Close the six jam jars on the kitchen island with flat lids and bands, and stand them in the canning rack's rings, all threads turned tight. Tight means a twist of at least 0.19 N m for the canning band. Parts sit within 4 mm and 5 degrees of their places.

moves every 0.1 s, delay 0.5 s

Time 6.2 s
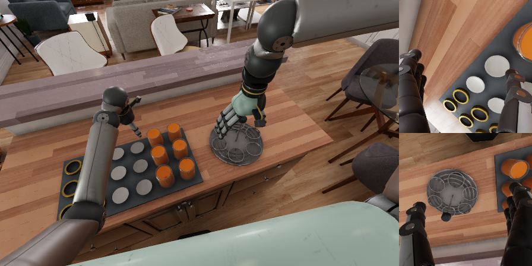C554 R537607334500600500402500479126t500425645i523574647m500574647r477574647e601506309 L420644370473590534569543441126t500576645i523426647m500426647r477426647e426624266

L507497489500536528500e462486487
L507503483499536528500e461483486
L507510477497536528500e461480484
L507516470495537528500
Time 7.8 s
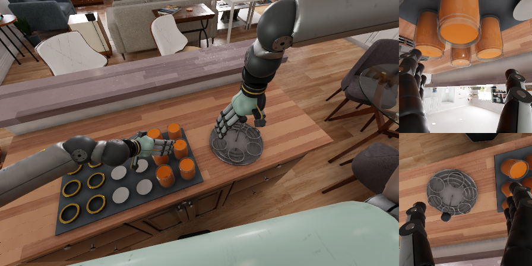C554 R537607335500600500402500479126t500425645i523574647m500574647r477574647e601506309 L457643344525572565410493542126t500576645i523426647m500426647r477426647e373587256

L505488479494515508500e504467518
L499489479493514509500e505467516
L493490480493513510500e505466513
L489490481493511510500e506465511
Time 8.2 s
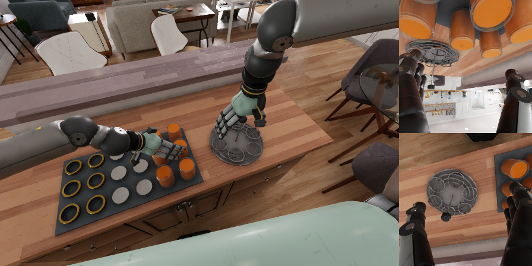C554 R537607334500600500402500479126t500425645i523574647m500574647r477574647e601506309 L469635338540577550428493569126t500576645i523426647m500426647r477426647e374575266

L485490481493509510500e507467508
L483490482493507511500e507469507
L481490483493506511500e508469506
L479490485493504511500e507470504
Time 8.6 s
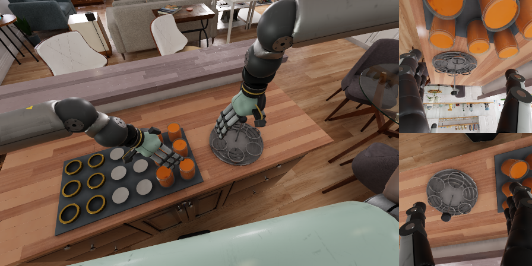C554 R537607334500600500402500479126t500425645i523574647m500574647r477574647e601506309 L471630329540586533446493584126t500576645i523426647m500426647r477426647e375561274

L479490486493503510500e506473502
L480489487494502509500e507476501
L480489488495501509500e506477500
L481489488495501509500e506479500
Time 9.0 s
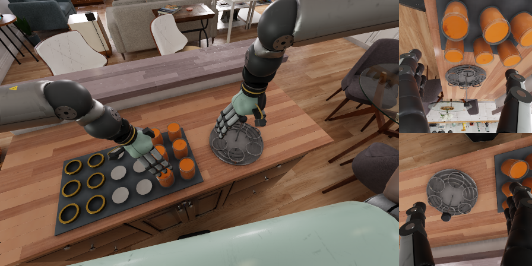C554 R537607334500600500402500479126t500425645i523574647m500574647r477574647e601506309 L464626321529594519458494591126t500576645i523426647m500426647r477426647e377546277

L482490489496501508500e506481499
L484491491497500507500e504484498
L487491493497499506500e505486499
L489493493497499505500e504489500
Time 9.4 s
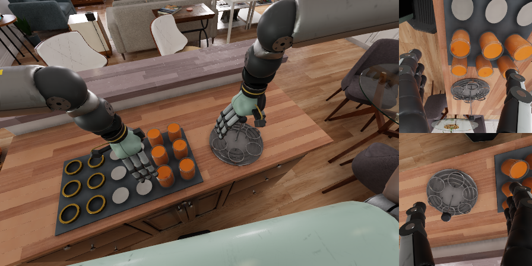C554 R537607334500600500402500479126t500425645i523574647m500574647r477574647e601506309 L455623315518598510462497593126t500576645i523426647m500426647r477426647e379534277

L491494494498499504500e503491499
L494495496e502495499
L497497497499500501500e503498501
hold
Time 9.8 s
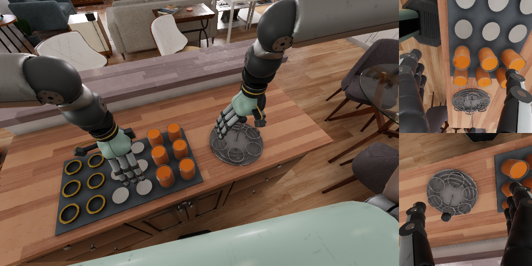C554 R537607334500600500402500479126t500425645i523574647m500574647r477574647e601506309 L446618310505600503463499593126t500576645i523426647m500426647r477426647e381525276

hold
L500499499
hold
hold
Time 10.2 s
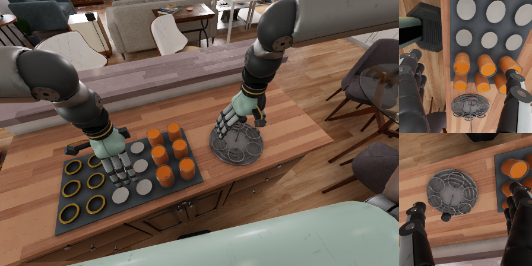C554 R537607334500600500402500479126t500425645i523574647m500574647r477574647e601506309 L443616309501600501462500593126t500576645i523426647m500426647r477426647e382521275

R501500499500501500500
R503501500500502501500
R505502501500504503500e506501496
R507504501499506504500e509500494
R509505502499508505500e511502493
R511507503499510506500e515504491
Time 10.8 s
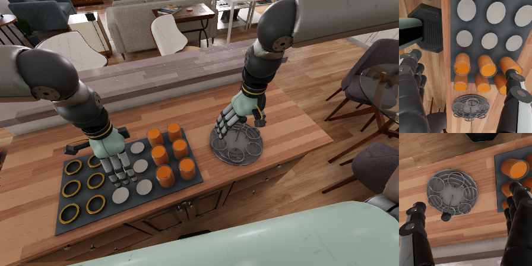C554 R537607334500600500402500479126t500425645i523574647m500574647r477574647e601506309 L443616308500600500462500593126t500576645i523426647m500426647r477426647e382521275

R513508503499511507500e518505489
R514510503499513509500e522507486
R513511503498515510500e523509485
R513512502498516512500e524511483
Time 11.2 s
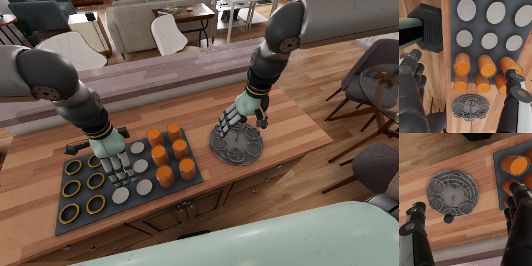C554 R539609335496600499401496486126t500425645i523574647m500574647r477574647e604507307 L443616308500600500462500593126t500576645i523426647m500426647r477426647e382521275

R513512501498517513500e525513481
R511513500497518514500e526516480
R509515500497519516500e526520479
R506515499497520518500e526523477
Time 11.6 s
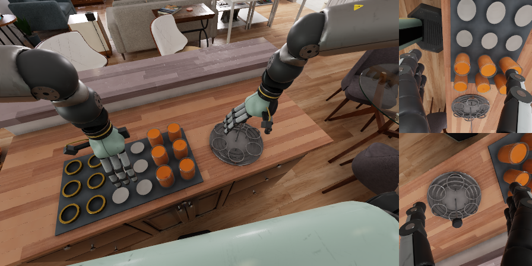C554 R544613337483599498401484505126t500425645i523574647m500574647r477574647e612509302 L443616308500600500462500593126t500576645i523426647m500426647r477426647e382521275

R503515498496521519500e525526477
R499515496495521520500e523530478
R495514495495520521500e520533479
R492514495494520522500e518536479
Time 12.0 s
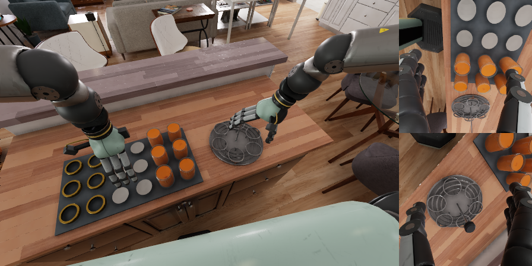C554 R548619338464593501412465532126t500425645i523574647m500574647r477574647e624515294 L443616308500600500462500593126t500576645i523426647m500426647r477426647e382521275

R488513494493520522500e515538481
R485511493493519522500e513540481
R482509493493518523500e510541483
R479508492492517523500e507544486
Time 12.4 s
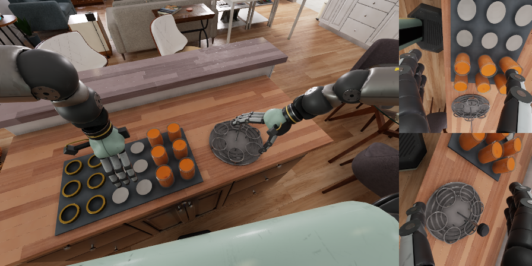C554 R549625338443581508435449556126t500425645i523574647m500574647r477574647e635526283 L443616309500600500462500593126t500576645i523426647m500426647r477426647e382521275

R477507491491516522500e503546486
R475505491492515522500e500546488
R474503490492513521500e497542492
R473501490491511520500e494539496
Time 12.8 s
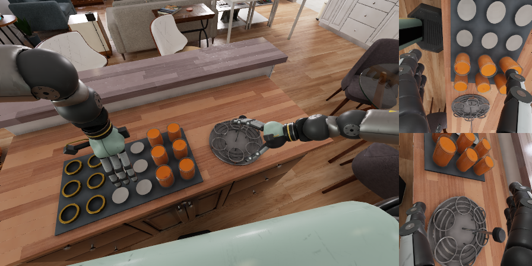C554 R542631337421557523480441578126t500425645i523574647m500574647r477574647e642542275 L443616309500600500462500593126t500576645i523426647m500426647r477426647e382521275

R474501489491510519500e492537497
R475500489491509518500e491535498
R477499489492508516500e490532499
R478498488492507514500e490528500
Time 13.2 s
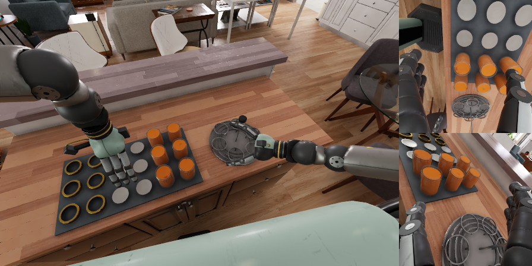C554 R532633334413533537518452586126t500425645i523574647m500574647r477574647e643561269 L443616309500600500462500593126t500576645i523426647m500426647r477426647e382521275

R480497489493505512500e490523502
R482498490494504511500e490521503
R485498491495503510500e491518503
R488498492496502507500e492514502
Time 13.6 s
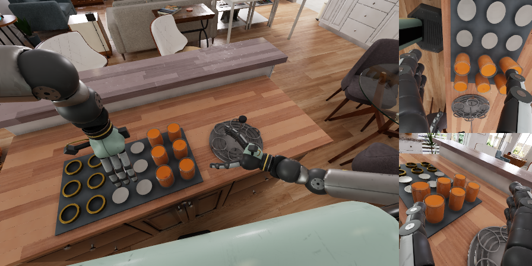C554 R521633330413514546542473587126t500425645i523574647m500574647r477574647e640577267 L443616309500600500462500593126t500576645i523426647m500426647r477426647e382521275

R491498494496502506500e494511502
R493498495497502504500e495508502
R496498497499501502500
R498499498
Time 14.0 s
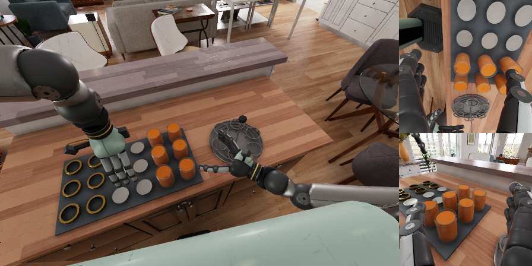C554 R513633326415504552552491585126t500425645i523574647m500574647r477574647e636587268 L443616309500600500462500593126t500576645i523426647m500426647r477426647e382521275

hold
hold
hold
hold
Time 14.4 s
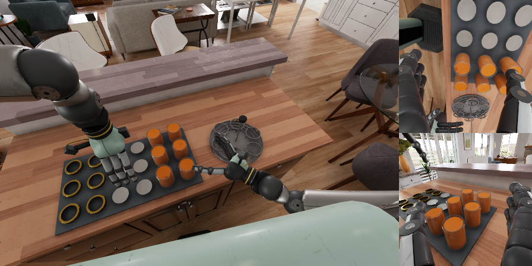C554 R510632324416500554554500584126t500425645i523574647m500574647r477574647e634592269 L443616309500600500462500593126t500576645i523426647m500426647r477426647e382521275

R500499498
R500499497
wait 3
R499506495499500499500t500503500i500497500m500497500r500497500 L500509498t500497500i500503500m500503500r500503500e504499503
R498515491499500498500t500506500i500494500m500494500r500494500 L500519498t500493500i500507500m500507500r500507500
